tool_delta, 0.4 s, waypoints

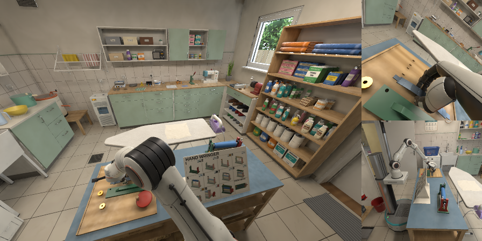R -376 784 498, 0 100 0, -25 0 97, 23, tips 22 44 177, 34 89 178, 9 88 178, -14 57 93, -30 55 85. Base. Camera 816, 0 53 85, 100 0 0

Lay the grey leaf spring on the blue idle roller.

R499501495500500500483t501517496i499490498m499492497r499500493l501502493 B500500500
